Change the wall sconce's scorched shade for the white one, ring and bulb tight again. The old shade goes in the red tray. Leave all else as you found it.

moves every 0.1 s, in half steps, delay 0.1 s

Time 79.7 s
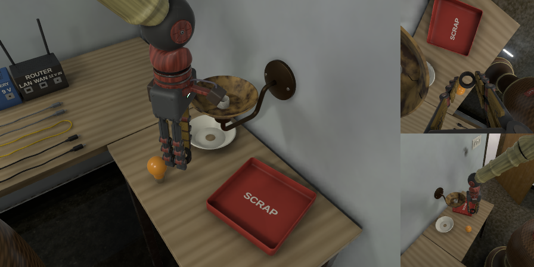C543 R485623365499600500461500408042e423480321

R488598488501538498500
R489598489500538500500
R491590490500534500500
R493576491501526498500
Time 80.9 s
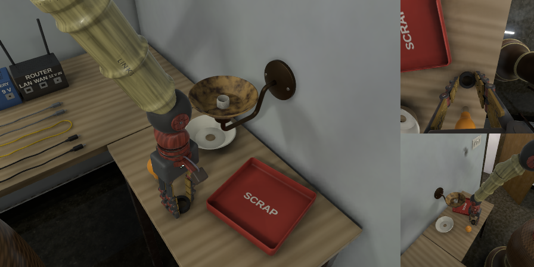C543 R481660362500600500426500433042e438500331

hold
R498496499500500500511
hold
hold
hold
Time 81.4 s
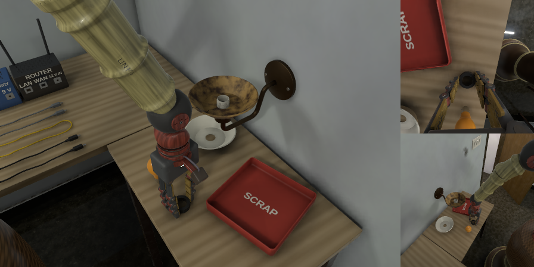C543 R481660362499600500426500433042e437499331

hold
hold
R499498497
hold
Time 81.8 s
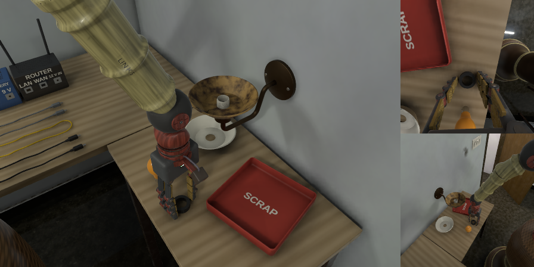C543 R481660362499600500426500433053e437499331

hold
R499496497
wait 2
R499482497
R496462498501502498467
R496438505504506491500
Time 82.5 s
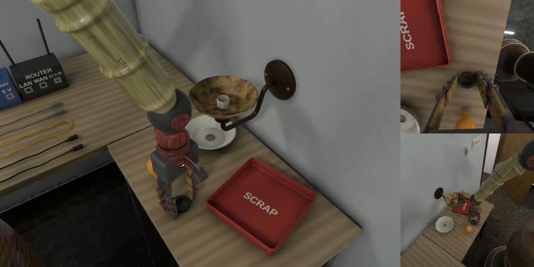C543 R481659362499600500426500433053e437499331

R493422510507510483500
R491416516511514479500
R490420518512518477500
R491422520513520475500
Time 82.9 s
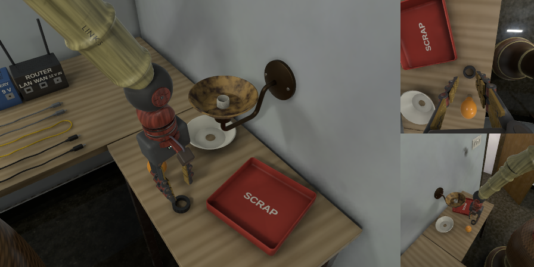C543 R480643365511599505422512438042e425487325

R493422521513518475500
R495422522513518475500
R497422523513520475500
R499422523514520473500
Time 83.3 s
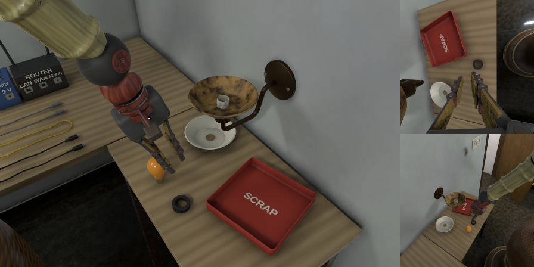C543 R479627370531594512419533452020e408480316

R502422525514520473500
R506424527513520475500
R509426530515518476500
R512430529513518475500
